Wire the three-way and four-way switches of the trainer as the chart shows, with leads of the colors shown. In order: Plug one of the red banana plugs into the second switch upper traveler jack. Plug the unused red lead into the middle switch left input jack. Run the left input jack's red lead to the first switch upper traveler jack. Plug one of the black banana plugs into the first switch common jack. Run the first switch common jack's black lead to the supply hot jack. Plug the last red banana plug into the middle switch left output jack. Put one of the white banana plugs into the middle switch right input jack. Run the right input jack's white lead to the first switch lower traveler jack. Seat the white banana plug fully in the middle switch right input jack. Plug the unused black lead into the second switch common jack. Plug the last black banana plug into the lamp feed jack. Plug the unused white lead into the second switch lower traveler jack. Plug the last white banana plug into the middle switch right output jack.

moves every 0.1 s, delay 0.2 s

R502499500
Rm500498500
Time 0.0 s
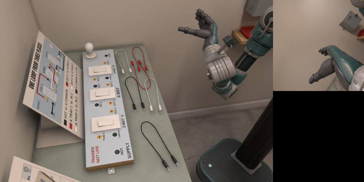C546 R551603438424483563565483574096t515488623i521606624m504606625r487607622l472604602e604679429

Ri498500500m500481499r500489501l500498501
Ri496500500m500456485r500458494l502476507
Ri495500500m502445462r502437467l506446496
Rm502459456r503449447l507439468
Ri498500500m502482469r502477457l505461455
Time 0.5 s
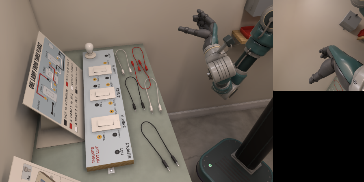C546 R551603438424483563565483574081t515488623i517606624m504561609r488562613l474577609e604679429

Rl501489465
Rm500499494r500500496l500500486
Rm500500495r500500498l501500497
R501498499r500500498l501500498
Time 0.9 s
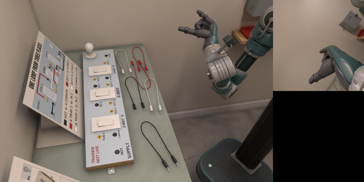C546 R551603438424483563565483574072t515488623i516605624m506543578r490539571l478538563e604679429

R501493499r500500498e500493501
R502487500r500500498e501486501
R503481500r500500498l500500499e501481501
R502476500l500500499e498479499
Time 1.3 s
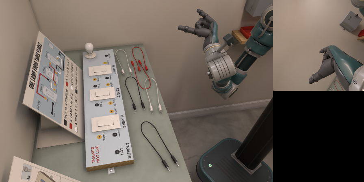C546 R551600438424483563565483574072t515488623i515605624m506543574r490539568l479538561e604676429

R501473499e496477498
R501474500r500501499l500501499e497477498
R502477500e499478500
R502478500e500479501
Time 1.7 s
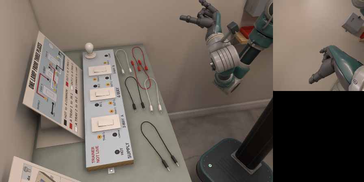C546 R551589438424483563565483574072t515488623i515605624m506543574r490540567l479539560e603667428

R502478499e500479501
R502478499e500479501
R502479499e500479501
R502479500e501479501
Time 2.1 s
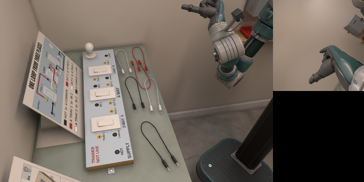C546 R551580438424483563565483574072t515488623i515605624m506543574r490540566l479539560e603658428

R502478500e500479501
R502478500e500479501
R502479500e500479501
R502480500e501479501
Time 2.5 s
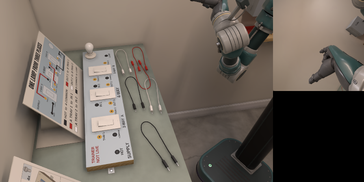C546 R551571438424483563565483574072t515488623i515605624m506543574r490540566l479539560e603649428

R502482499e502480503
R502486499e504482505
Re503489504
R502497500
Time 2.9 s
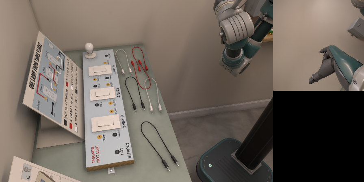C546 R551564438424483563565483574072t515488623i515605624m506543574r490540566l479539560e604640429

hold
hold
hold
hold
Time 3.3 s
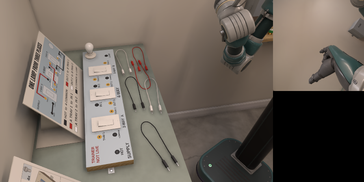C546 R551563438424483563565483574072t515488623i515605624m506543574r490540566l479539560e604639429

hold
R500500500501499499500
R498500500503499497500
R496500500505498496500
R493501500506497494500
R490502499508496492500e507503510
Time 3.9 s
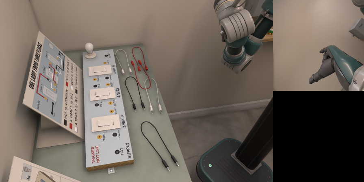C546 R550563438423483562564479574072t515488623i515605624m506543574r490540566l479539560e605640431

R489502499510496491500e509503512
R487503498512495489500e511503516
R485505498514494487500e512503520
R483507497516493486500e513503522
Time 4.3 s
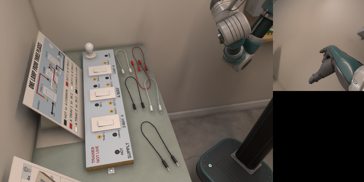C546 R544565438418485555556463574072t515488623i515606624m506543574r490540566l479539560e608641436

R481509495517492485500e514502524
R481512493519491484500e516500527
R481514492521490484500e518499529
R481518491522489483500e519498531
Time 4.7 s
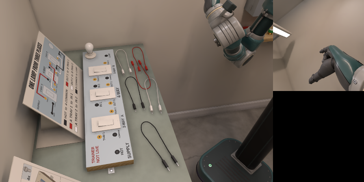C546 R536569436410492543538436567072t515488623i515606624m506543574r490540566l479539560e614642446

R482521489523488482500e519496533
R484525487525487482500e520493535
R487529485526486483500e522491536
R490533483527484483500e522488538
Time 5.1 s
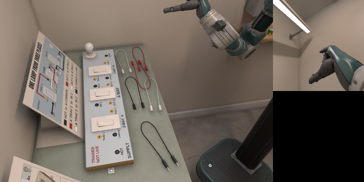C546 R527577431404504527509411545072t515488623i515606624m506543574r490540566l479539560e622640459

R495535482528483484500e522485539
R501537481528481485500e522481540
R507538481527479486500e522478540
R512536481524476488500e519476538
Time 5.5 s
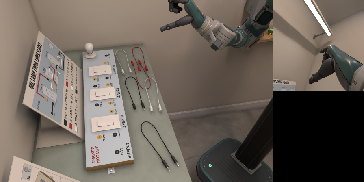C546 R523592424403520510480402506072t515488623i515606624m506543574r490540566l479539560e631634474

R515530481518474492500e515477534
R515521481508473494500e510479528
R512514483499474493500e504483520
R508509487494476491500e500488513
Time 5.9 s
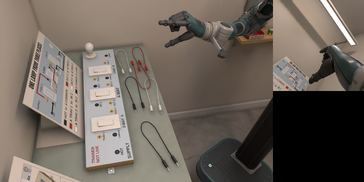C546 R528607415408535485471410468072t515488623i515606624m506543574r490540566l479539560e637625488

R506508491492478489500e498493509
R505510494492481486500e498495506
R505513497493483483500e497496504
R505515499495485480500e497496503
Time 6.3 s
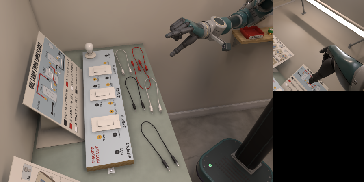C546 R532612409424544452470411466072t515488623i515606624m506543574r490540566l479539560e637621493

R505518501497487478500e496497503
R505522504500490475500e495498503
R505524506502492474500e492498503
R503527508504495472500e490499502
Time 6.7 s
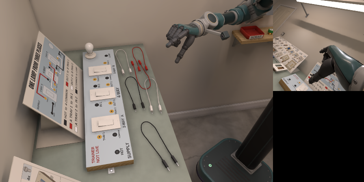C546 R535620409451559436451421463072t515488623i515606624m506543574r490540566l479539560e635620494

R501531510508498471500e486500501
R500538514515500471500e481499501
R502547516525498476500e474496502
R509553514537485488500e466492505
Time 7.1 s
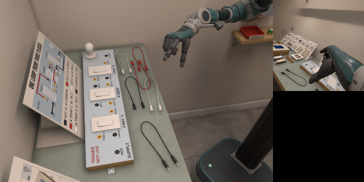C546 R537633414483579440427450454072t515488623i515606624m506543574r490540566l479539560e630620495

R516548509540469502500e464488507
R519537507535460509500e468486507
R519529507528458510500e473486507
R517525509524458509500e476486506
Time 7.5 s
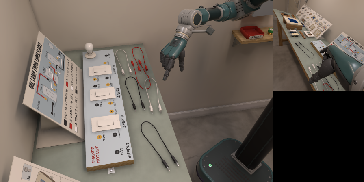C546 R542654421503599485441489420072t515488623i515606624m506543574r490540566l479539560e616616497

R515522513521458508500e477486505
R513519516519459506500e479486505
R512518519518459505500e480485504
R510515520517459503500e480484504
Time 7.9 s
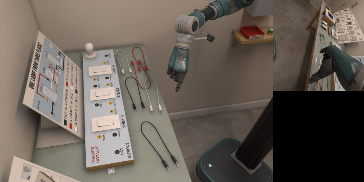C546 R548664427489598517499517401072t515488623i515606624m506543574r490540566l479539560e607610499

R509512522515460501500e481484503
R507510523514461500500e483485503
R507508524513462498500e484485503
R506507525512464496500e485485503
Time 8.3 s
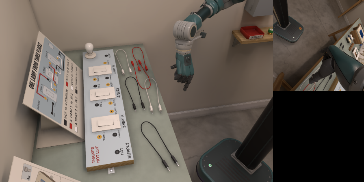C546 R551670436472592527552538423072t515488623i515606624m506543574r490540566l479539560e599604500

R505504525511466495500e486485502
R504503524510468494500e487485502
R504502524509470493500e488485502
R504500524508472492500e490486502
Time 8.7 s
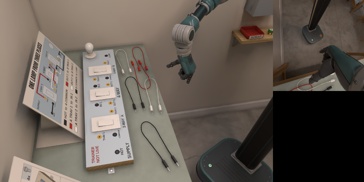C546 R552673447464590525584543466072t515488623i515606624m506543574r490540566l479539560e593597501

R504499524508473491500
R504498522507476490500
R503497521506478490500
R503497520506480490500
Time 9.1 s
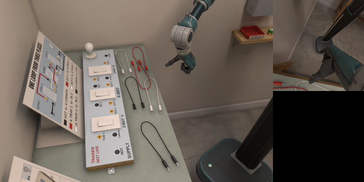C546 R554673456466592520594533508072t515488623i515606624m506543574r490540566l479539560e589592502

R504496519506482491500
R504496517505485491500
R503496516504487491500
R503496514503488492500
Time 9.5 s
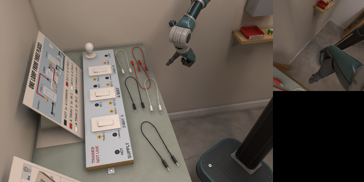C546 R555672465473595518591518537072t515488623i515606624m506543574r490540566l479539560e586587502

R503496513503489493500
R503496511503491494500
R502496509503494495500
R502497506502495496500
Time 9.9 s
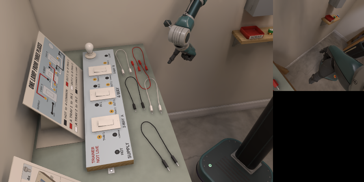C546 R556670471481597518585506552072t515488623i515606624m506543574r490540566l479539560e585584502

R502498504501496497500
R502498503
hold
hold
